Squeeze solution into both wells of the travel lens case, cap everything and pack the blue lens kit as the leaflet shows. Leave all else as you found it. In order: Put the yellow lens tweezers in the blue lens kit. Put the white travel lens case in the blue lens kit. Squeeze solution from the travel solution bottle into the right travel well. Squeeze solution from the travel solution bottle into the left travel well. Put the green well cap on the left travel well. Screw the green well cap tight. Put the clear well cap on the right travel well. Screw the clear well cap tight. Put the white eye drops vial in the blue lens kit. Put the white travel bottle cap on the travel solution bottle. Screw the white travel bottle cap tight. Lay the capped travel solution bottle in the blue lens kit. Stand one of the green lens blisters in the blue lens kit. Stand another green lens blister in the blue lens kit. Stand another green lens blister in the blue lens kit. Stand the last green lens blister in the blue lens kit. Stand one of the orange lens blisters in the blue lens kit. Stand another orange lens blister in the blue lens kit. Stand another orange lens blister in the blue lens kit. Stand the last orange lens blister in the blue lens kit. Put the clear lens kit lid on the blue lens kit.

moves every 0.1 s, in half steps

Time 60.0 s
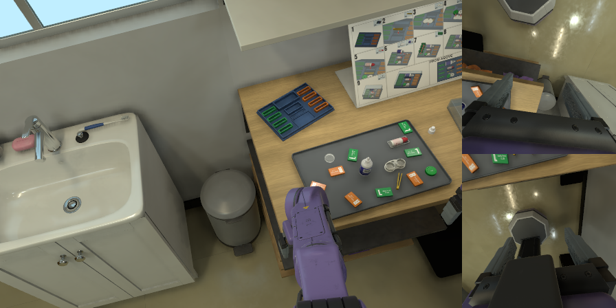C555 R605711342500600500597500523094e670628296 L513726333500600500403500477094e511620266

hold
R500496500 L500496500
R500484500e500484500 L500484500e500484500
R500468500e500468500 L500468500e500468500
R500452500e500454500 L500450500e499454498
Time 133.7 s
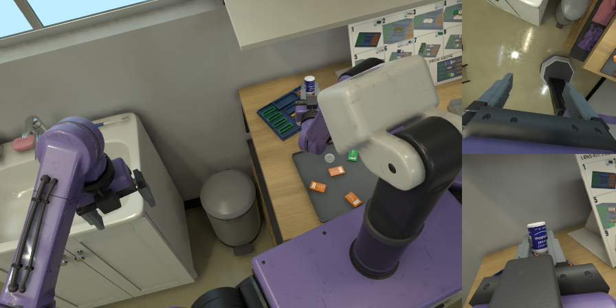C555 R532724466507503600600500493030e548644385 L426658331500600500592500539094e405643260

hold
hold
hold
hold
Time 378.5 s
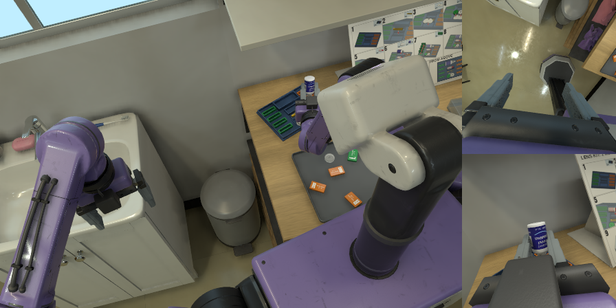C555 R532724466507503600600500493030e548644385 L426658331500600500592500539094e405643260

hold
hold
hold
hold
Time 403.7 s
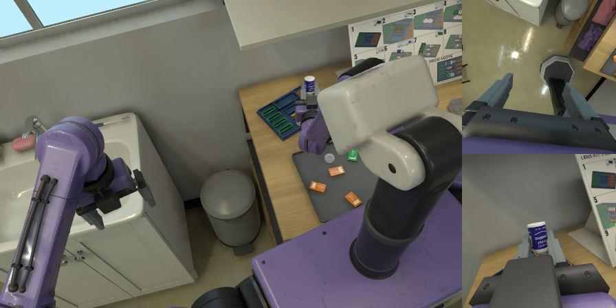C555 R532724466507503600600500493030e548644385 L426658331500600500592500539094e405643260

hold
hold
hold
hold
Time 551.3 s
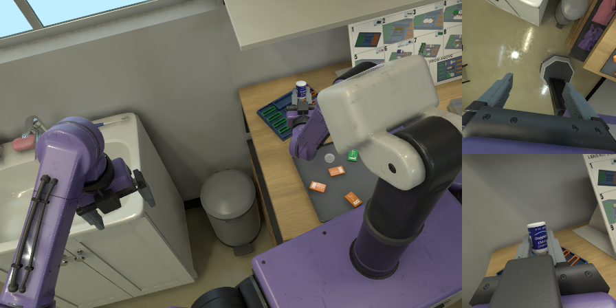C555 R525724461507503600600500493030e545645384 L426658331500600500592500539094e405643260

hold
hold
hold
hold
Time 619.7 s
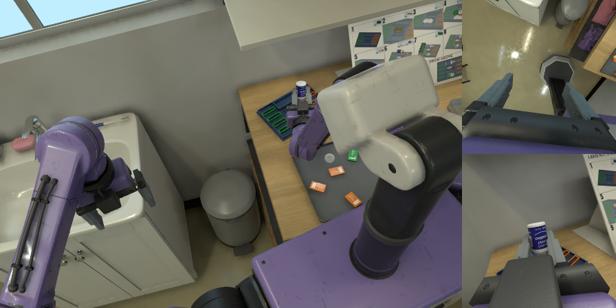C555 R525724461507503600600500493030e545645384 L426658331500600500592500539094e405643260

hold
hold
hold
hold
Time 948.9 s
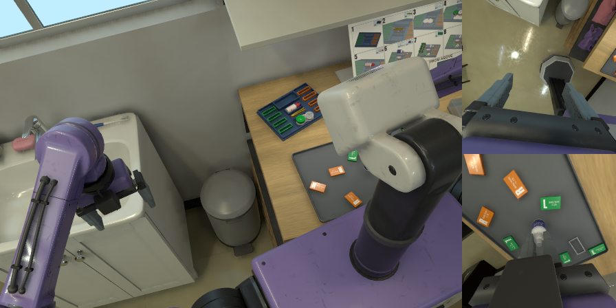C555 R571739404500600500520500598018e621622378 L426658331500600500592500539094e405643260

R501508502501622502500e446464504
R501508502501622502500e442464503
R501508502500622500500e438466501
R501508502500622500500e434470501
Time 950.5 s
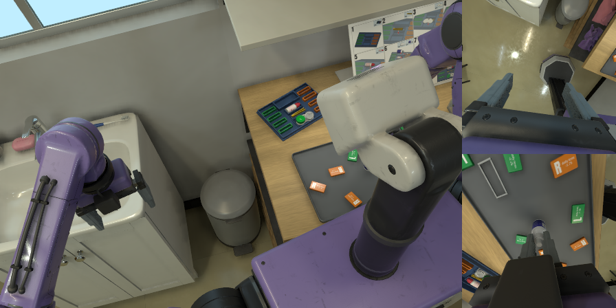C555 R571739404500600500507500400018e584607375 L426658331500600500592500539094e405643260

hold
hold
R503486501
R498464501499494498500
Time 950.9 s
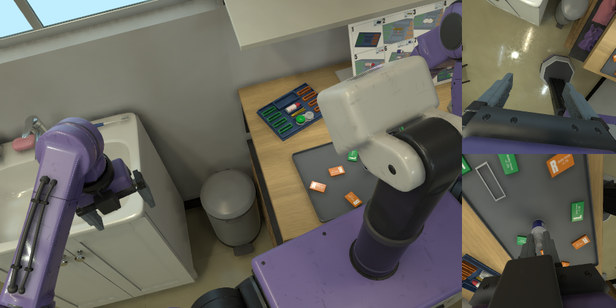C555 R571739404500600500504500400018e584606375 L426658331500600500592500539094e405643260

R485434501499464498500
R469414499500426500500e546460447 L502500499
R455410499500396500500e562468453 L515502508508500503500
R451416499500380500500e570482466 L535504523514500507494
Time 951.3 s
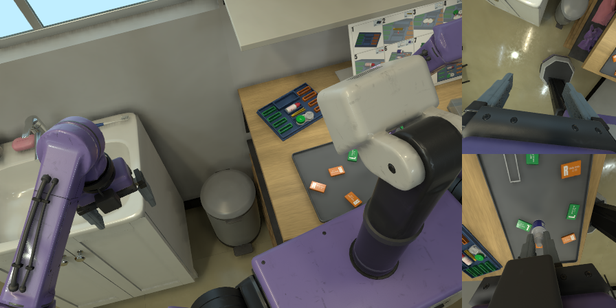C555 R567727405500600500532501405018e590599366 L426658331500600500592500539094e405643261

R448422503499374498500e572496479 L567506548525500510500
R448424503499372498500e573506490 L592510567536500514495
R448422503498374501500 L609510579544502517500
R448420503498374501500 L614510581546502518496
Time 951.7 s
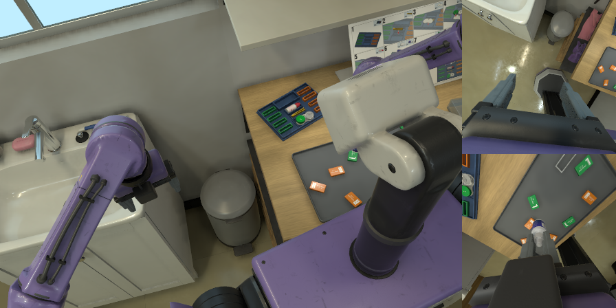C555 R558713405501600501590500456018e603599363 L438659340493598516592500539084e405639265

R447422501498374501500 L617510582546502518500
R445422502500372500500e541528520 L618510581548502517496
R445424502500374500500e533530527 L618510581549502519500
R445424502500374500500e521530530 L618512581549502519495
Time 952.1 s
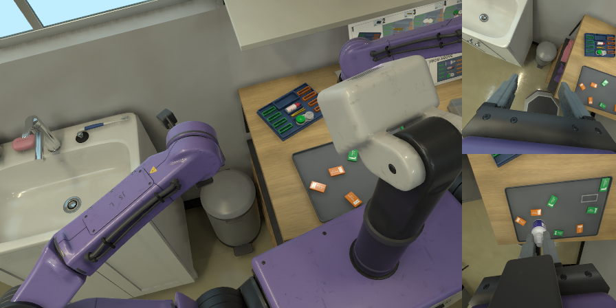C555 R547696405500600500591500542018e611604366 L462661356480587546592501539076e409626278

R445424502500374500500e506528531 L618514581548502517500
R443424501498372501500e495524531 L618516579548504517496
R441426502498372501500e484522532 L617516577548504517500
R440426500500374500500e476520534 L619518576548502517496
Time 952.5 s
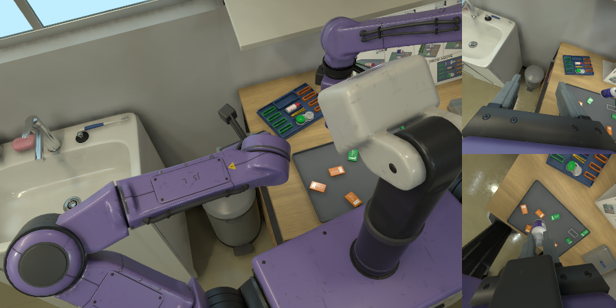C555 R537683405500600500533500595018e611608371 L482664371471567568592501538067e424610297

R440426500500376500500e471518532 L619520576546502518500
R443426501500376500500e464514531 L619520576547502520496
R443428501498374501500e458514529 L618520575547502520500
R442428499498376501500e455512526 L614518572546502518497
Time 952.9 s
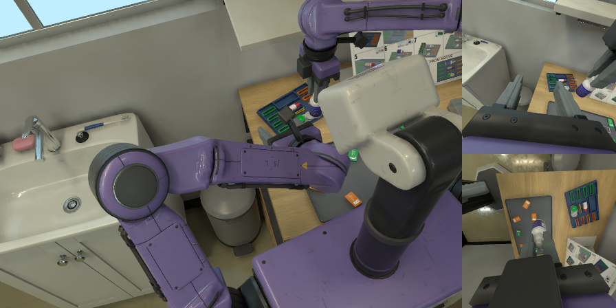C555 R526669406500600500456500590018e605611377 L504667384465542584592501538059e455601316

R446434499500386500500e454512524 L600518570543502515500
R453442498500400500500 L580516566536504514500e623534552
R464458499500426500500 L546512554524502508500e562540546
R473474500499452503500 L515508541e514534538
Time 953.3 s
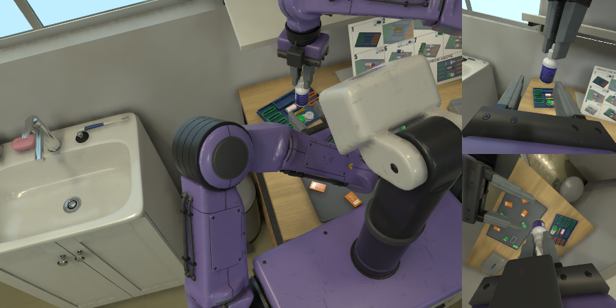C555 R518658406500600500411501546018e597613380 L519670396463519591593501538056e479605326

R485488501501476502500 L499504525e493520523
R493494499500490500500 L494500512
hold
hold
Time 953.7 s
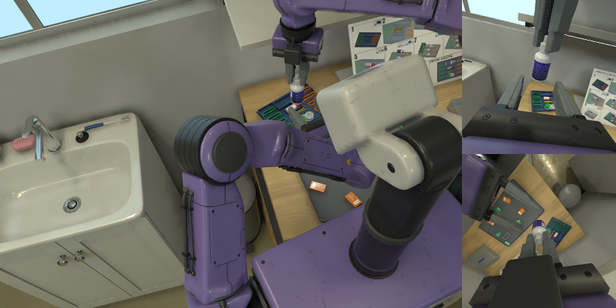C555 R516656406500600500407500536018e596613381 L519671399463518591593501538056e478608329

hold
hold
L494502512
L492504524503500501500
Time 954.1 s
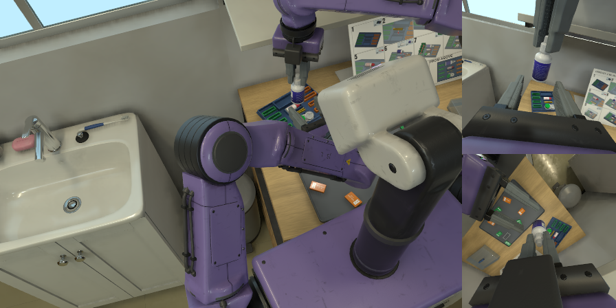C555 R516656406500600500407500536018e596613381 L519671400463518591593501537056e478608329

L487506533
L486508536
L486506531
L488504526
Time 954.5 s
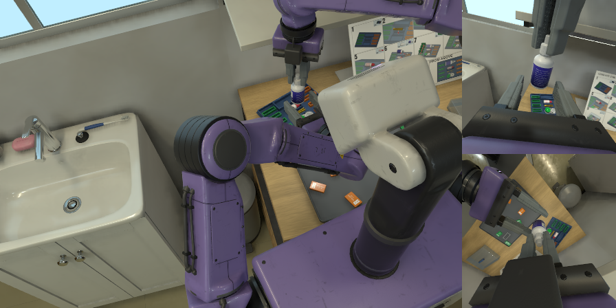C555 R516656406500600500407500536018e596613381 L516672406463516591593501538056e477610331

L492502515e486508509
hold
hold
hold
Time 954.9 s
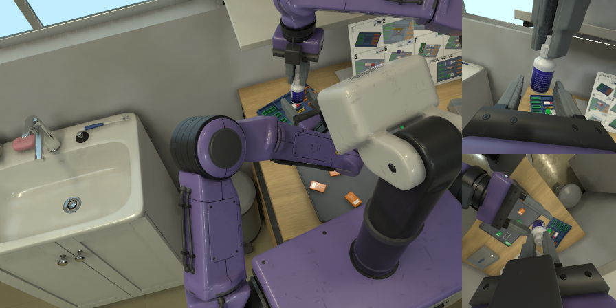C555 R516656406500600500407500536018e596613381 L515672408463517591593501538056e475611332

L502502499500502500460
L502502499500500500460
L500500500500500500460
L500500500500500500490
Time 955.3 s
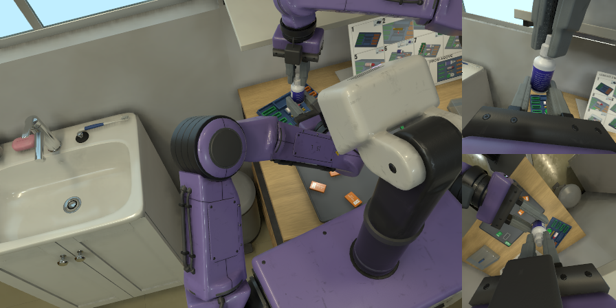C555 R516656406500600500407500536018e596613381 L515673408463517591593500537031e475611332

L500500500500500500490
L500500500500500500490
hold
hold
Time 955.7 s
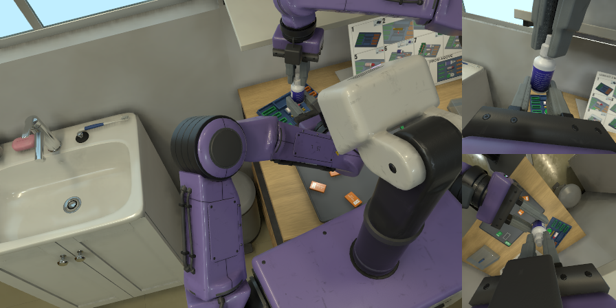C555 R516656406500600500407500536018e596613381 L515673408463516592593500537031e475611332

hold
hold
hold
R499500498500526500500
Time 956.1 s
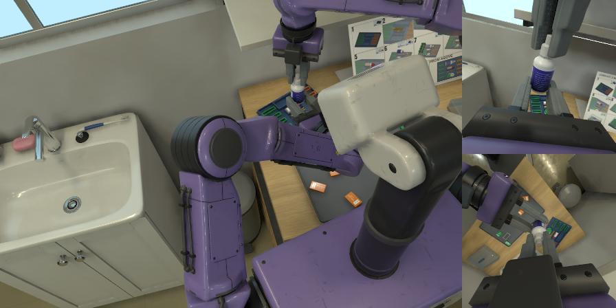C555 R516656406500600500407500536018e596613381 L515673408463516592593500537031e475611332

R499500498500554500500
R499500498500586500500
R499500498500608500500
R499498498500620500500e489462463
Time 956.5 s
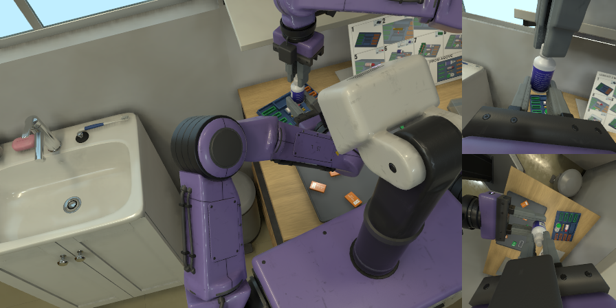C555 R516657406500600500432500574018e595608376 L515673408463516592593500537031e475611332

R499498498500624500500
R500500500500624500500
R500500500500624500500
R500500500500624500500e478466453
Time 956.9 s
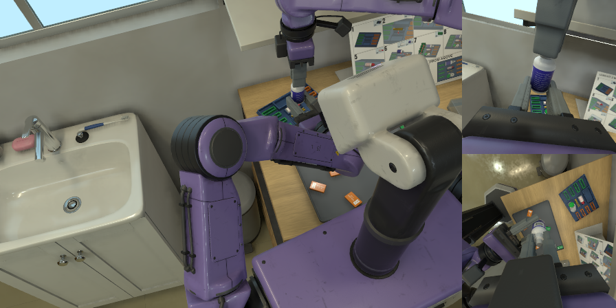C555 R516657406500600500503500600018e591601369 L515673408463516592593500537031e475611332

R499498498500624500500
R499500498500624500500
R500500500500624500500e468472451
R500500500500624500500
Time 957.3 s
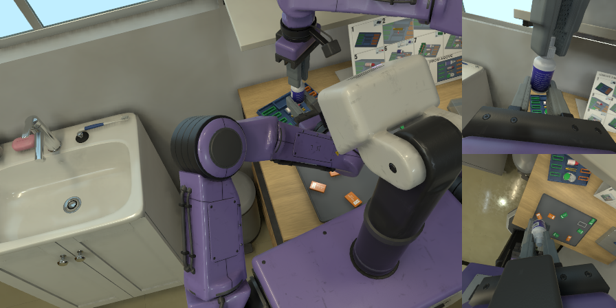C555 R516657406500600499566500576018e586595360 L516673408463516592593500537031e475611332

R498498501502624499500
R500500500502626499500
R499500498502626499500e456486450
R499500498500626500500
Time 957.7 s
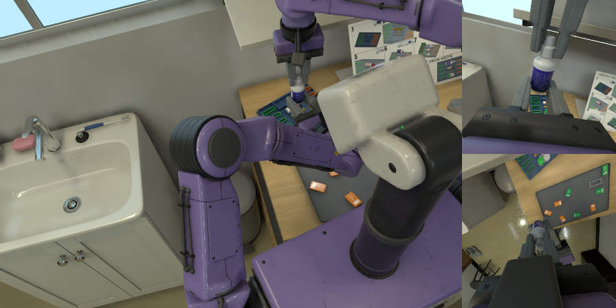C555 R516657406500600500600500499018e579592350 L516673408464516592593500536031e475611332

R500500500500622500500
R498500501500610500500
R500500500500588500500
R500498500500554500500
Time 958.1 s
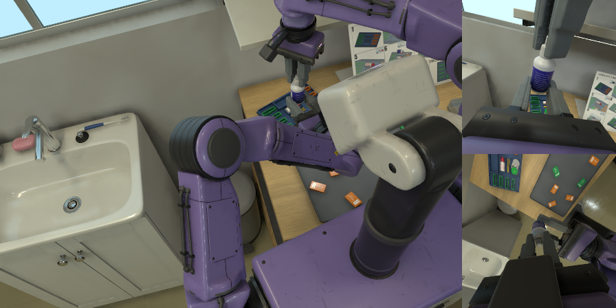C555 R516657406500600499578500437018e571591343 L516673408465517592593500536031e475611332

R500500500500528500500
hold
hold
hold
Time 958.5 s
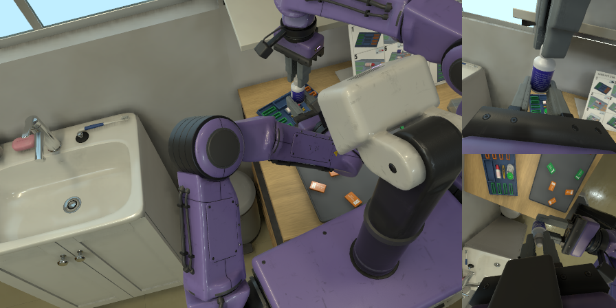C555 R516657406500600499571500429018e570591343 L516673408465517592593500536031e474611332

R499500498502502499538
hold
hold
hold
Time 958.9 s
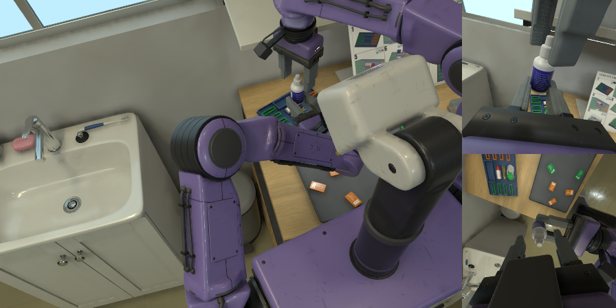C555 R516657405500600500570500429056e570591342 L515673408463517591593501537031e475611332

hold
hold
R501486502498504505500
R504476500495508513500
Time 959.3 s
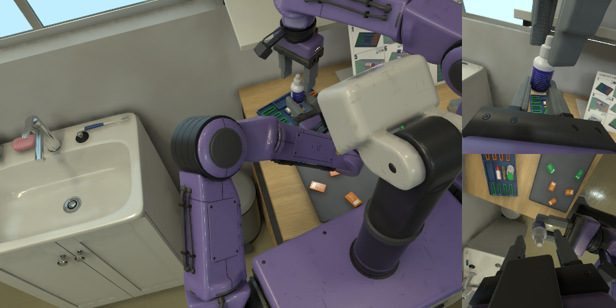C555 R516656406500600500570500428056e570591342 L515673408463517591593500537031e475611332

R513480500490520531500e577492521
R521496501485530547500e636500548
R526508503477538558500e673516566
R529510506472538562500e679540568
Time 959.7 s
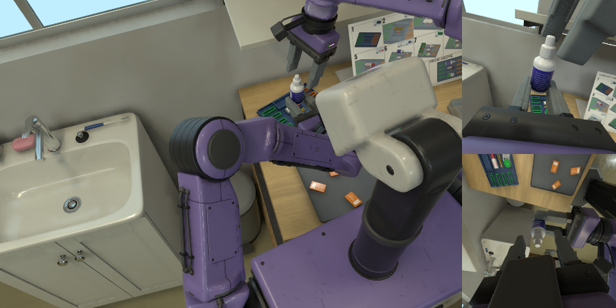C555 R519654406474596494556509418056e590591349 L515673408463517592593500537031e475611332

R529508504469538561500e671560560
R526506503466536558500e660578552
R522506500463532557500e642590543
R520508499463528553500e619594536
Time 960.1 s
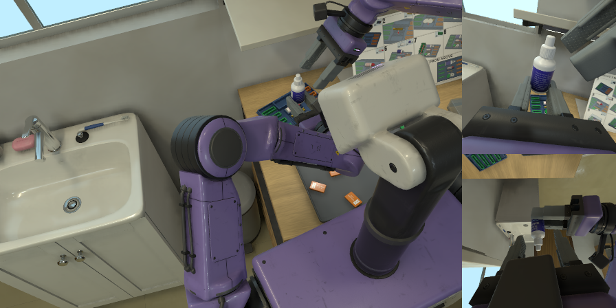C555 R524656407439578486532507405056e619603358 L515673408463517592593500537031e475611332

R508512498473518537500e577572527
R495516498485510520500e537544522
R488512497495504507500e511520513
hold
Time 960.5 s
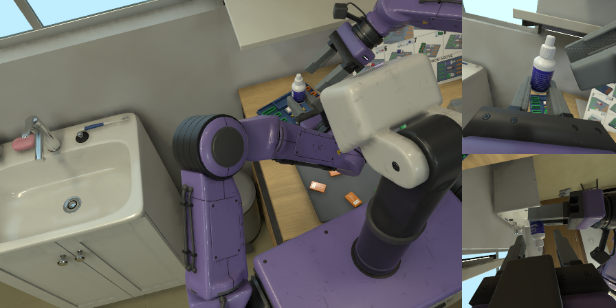C555 R525658407425564483523501403056e630613362 L516673408463517591593501537031e475611332

L496498497
hold
hold
hold
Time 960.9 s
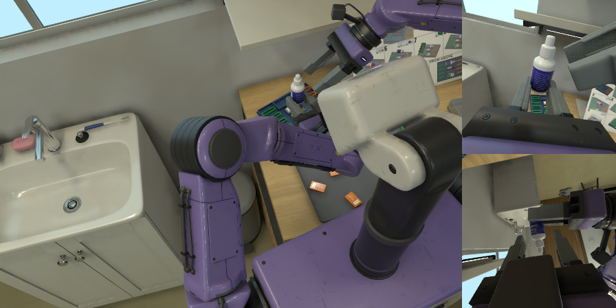C555 R524658406425564483522500403056e630613362 L515673408463517592593500537031e475611332

hold
R488508499501502497500
R479514499503504496500e492500511
R472520498e491504518
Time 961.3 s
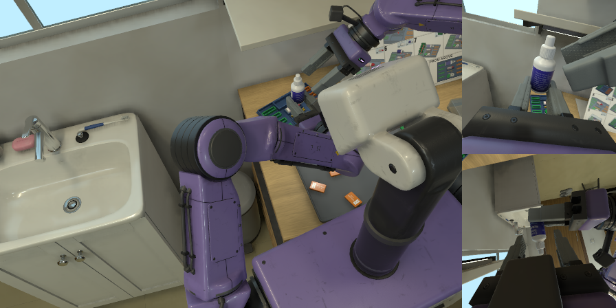C555 R522660406425565484521501402056e629613363 L515672408463517592593500537031e475611332

R472522498e489506519
R474522497e487502515
R480518496
R487508495
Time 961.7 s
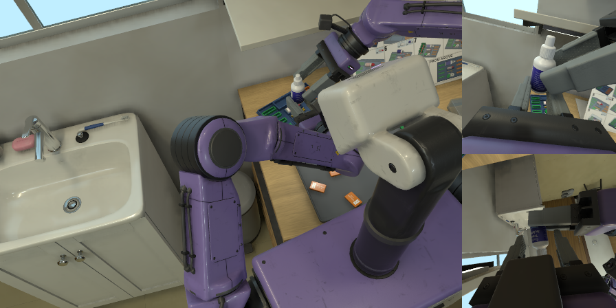C555 R518663406426565485521501402056e626614366 L515673408463517591593500537031e475611332

hold
hold
hold
R500500500500500500460
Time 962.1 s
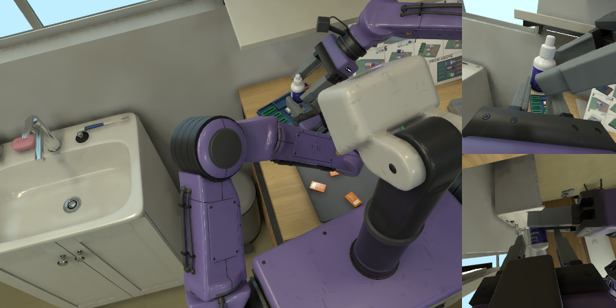C555 R517664405426565485521501402056e626613366 L515673408463517592593500537031e475611332

R500500500500500500460 L500500500
R500500500500500500460
R500500500500500500490
R500500500500500500490
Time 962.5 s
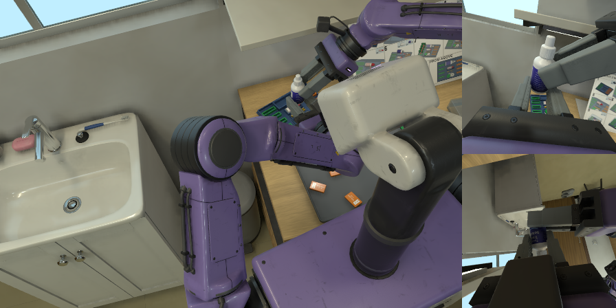C555 R517664406426565485521501402030e626613366 L515673408463517591593500537031e475611332

R500500500500500500490
hold
hold
hold
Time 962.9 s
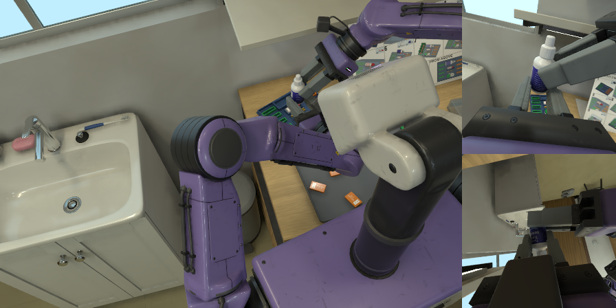C555 R517664406425565485521501402030e626614366 L515673408463517591593500537031e475611332

hold
L500500500500500500525
hold
hold
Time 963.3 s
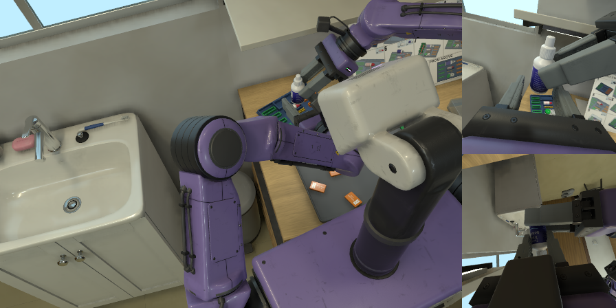C555 R517664406426565485521501402030e626614366 L516673408463517591593500537056e475611332

hold
hold
hold
L508496479
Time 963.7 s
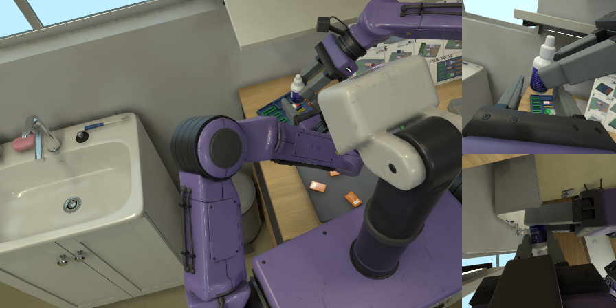C555 R517664406426565485521501402030e626614366 L516673408463517591593500537056e475611332

L515490453499500498505
L515482415497498490500e501466466
L501478391495496476500e478456453
L458476389489488450500e420454443
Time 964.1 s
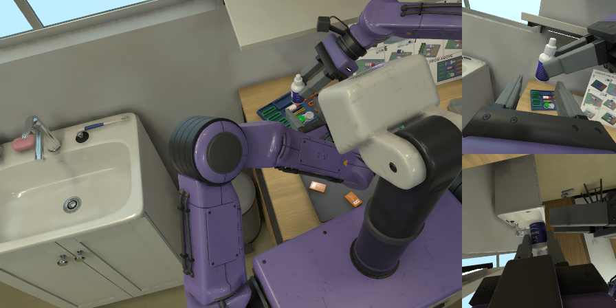C555 R517664406425565485521501402030e626614366 L518670395464520591593495538061e475606327

L413476402483480428506e359466432
L382478415480470416500e315486420
L371480420478464413504e305514403
L370480423477458416500e313538388
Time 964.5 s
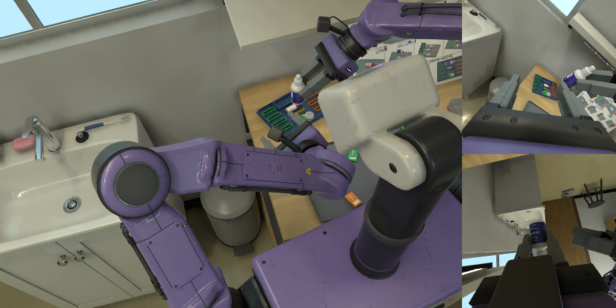C555 R517664406425565485521501402030e626614366 L500666379467547582575460553071e446602313

L373480421476452418505e328558372
L375480420474448422500e355572363
L374482418473442424504e382582359
L372486417471438430500e409588366
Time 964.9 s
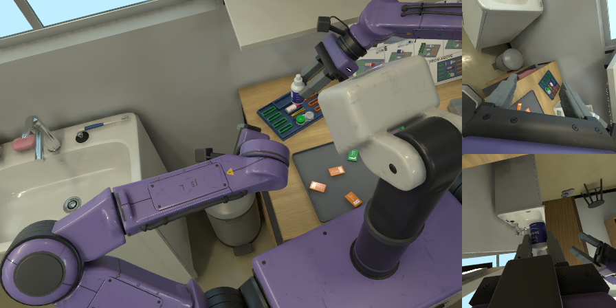C555 R517664406425565485521501402030e626614366 L477662365474573564530443577080e418614289

L372488417466434434505e433590379
L374490416464430439500e454586395
L375490415463426445505e466588419
L375490414460422453500e474582441
